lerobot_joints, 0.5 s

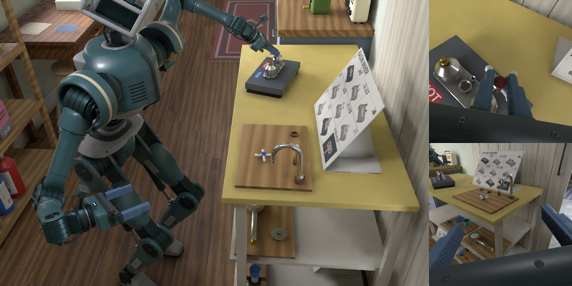R joints -14 35 51 105 124 -93 105, 333 -399 183, 52 85 -7, 84 -50 23, 110. L joints 57 116 -69 122 -130 43 67, 377 587 176, 64 43 -64, 56 -83 0, 18. Torso joints 335. Base. Camera 899 -1010 952, -37 71 -60, 90 44 -5
{"right_j1.pos": -13.8, "right_j2.pos": 34.6, "right_j3.pos": 51.4, "right_j4.pos": 104.8, "right_j5.pos": 124.2, "right_j6.pos": -93.0, "right_j7.pos": 105.3, "right_grip.pos": 100, "left_j1.pos": 56.6, "left_j2.pos": 116.5, "left_j3.pos": -68.5, "left_j4.pos": 121.9, "left_j5.pos": -130.0, "left_j6.pos": 43.3, "left_j7.pos": 67.3, "left_grip.pos": 17, "t1.pos": 335.1, "forward.pos": 0.0, "left.pos": 0.0, "turn_left.pos": 0.0}

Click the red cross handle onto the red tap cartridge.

{"right_j1.pos": -13.8, "right_j2.pos": 34.6, "right_j3.pos": 51.4, "right_j4.pos": 104.8, "right_j5.pos": 124.2, "right_j6.pos": -93.1, "right_j7.pos": 105.3, "right_grip.pos": 100, "left_j1.pos": 55.2, "left_j2.pos": 116.1, "left_j3.pos": -71.1, "left_j4.pos": 107.9, "left_j5.pos": -126.9, "left_j6.pos": 40.2, "left_j7.pos": 65.7, "left_grip.pos": 0, "t1.pos": 335.2, "forward.pos": 0.0, "left.pos": 0.0, "turn_left.pos": 0.0}
